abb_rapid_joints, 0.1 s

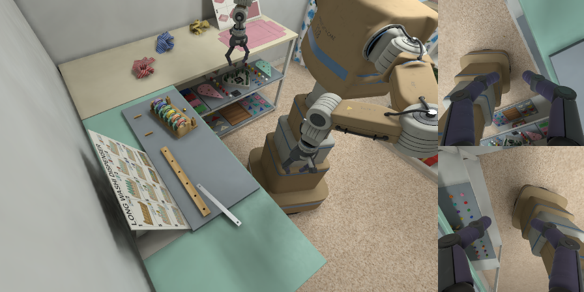R joints 104 31 -114 104 -71 8 -33, 385 -239 989, 0 1 -100, -97 -25 0, 57, tips 0 -37 146, 0 37 146. L joints 97 70 -111 121 -76 -6 -41, 285 411 948, 0 0 -100, 100 0 0, 33, tips 0 25 146, 0 -25 146. Torso joints 588. Base. Camera 623 812 1675, -8 -60 -80, -99 13 0
T_ROB_R: MoveAbsJ [104.4,30.7,-113.5,103.9,-71.0,7.9,-32.7], vmax, fine, tool0;
T_ROB_R: g_MoveTo 57.4;
T_ROB_R: Set_thumb [0.0,-37.3,145.8];
T_ROB_R: Set_index [0.0,36.7,146.4];
T_ROB_L: MoveAbsJ [96.9,70.4,-111.0,121.0,-76.0,-5.7,-40.7], vmax, fine, tool0;
T_ROB_L: g_MoveTo 33.1;
T_ROB_L: Set_thumb [0.0,25.0,145.9];
T_ROB_L: Set_index [0.0,-24.7,146.5];
Set_torso [587.8];
Set_base [0.0,0.0,0.0];

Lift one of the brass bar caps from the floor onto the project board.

T_ROB_R: MoveAbsJ [104.4,30.7,-113.6,103.8,-71.0,7.9,-32.6], vmax, fine, tool0;
T_ROB_R: g_MoveTo 58.0;
T_ROB_R: Set_thumb [0.0,-37.4,145.8];
T_ROB_R: Set_index [0.0,37.0,146.2];
T_ROB_L: g_MoveTo 33.5;
T_ROB_L: Set_thumb [0.0,24.4,145.8];
T_ROB_L: Set_index [0.0,-25.2,146.3];
Set_base [-8.9,15.8,-3.2];
